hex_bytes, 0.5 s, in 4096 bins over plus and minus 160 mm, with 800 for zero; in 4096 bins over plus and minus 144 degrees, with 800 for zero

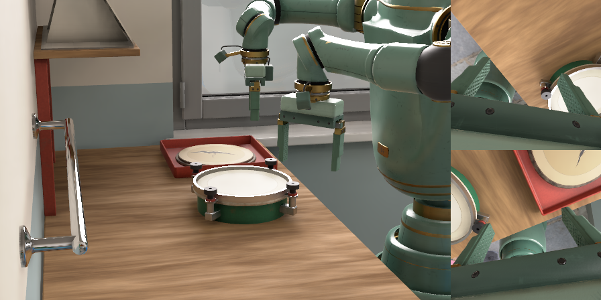R 73 412 1797, 0 100 0, 0 0 100, 100. L 163 410 1368, -2 100 0, -86 -1 52, 100. Base. Camera 583, 0 28 96, 100 0 0

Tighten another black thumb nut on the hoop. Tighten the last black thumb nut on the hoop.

80980B8058028007F51777FB7E87FF7FF7FF7FC181800800800
